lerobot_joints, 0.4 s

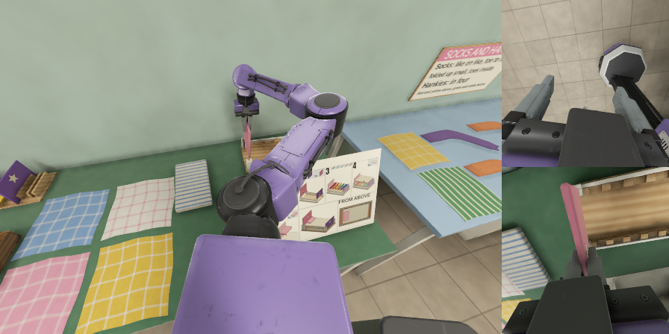R joints 75 132 96 87 -48 -103 63, 119 -738 208, 0 0 -100, -97 -26 0, 12. L joints 92 113 121 124 -1 -159 86, 269 471 352, 0 0 -100, 0 -100 0, 94. Torso joints 753. Base. Head -86 48. Camera 55 -78 688, 5 -67 -74, -100 -7 0
{"right_j1.pos": 75.0, "right_j2.pos": 132.0, "right_j3.pos": 96.3, "right_j4.pos": 86.9, "right_j5.pos": -47.7, "right_j6.pos": -103.4, "right_j7.pos": 62.5, "right_grip.pos": 12, "left_j1.pos": 91.9, "left_j2.pos": 113.2, "left_j3.pos": 120.8, "left_j4.pos": 124.3, "left_j5.pos": -0.8, "left_j6.pos": -159.4, "left_j7.pos": 85.6, "left_grip.pos": 100, "t1.pos": 753.2, "forward.pos": 0.0, "left.pos": 0.0, "turn_left.pos": 0.0, "pan.pos": -86.0, "tilt.pos": 48.0}

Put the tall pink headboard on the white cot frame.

{"right_j1.pos": 75.6, "right_j2.pos": 132.1, "right_j3.pos": 95.5, "right_j4.pos": 87.2, "right_j5.pos": -48.4, "right_j6.pos": -102.8, "right_j7.pos": 62.5, "right_grip.pos": 0, "left_j1.pos": 92.0, "left_j2.pos": 113.2, "left_j3.pos": 120.7, "left_j4.pos": 124.3, "left_j5.pos": -0.9, "left_j6.pos": -159.4, "left_j7.pos": 85.5, "left_grip.pos": 100, "t1.pos": 753.5, "forward.pos": 0.0, "left.pos": 0.0, "turn_left.pos": 0.0, "pan.pos": -86.0, "tilt.pos": 48.0}
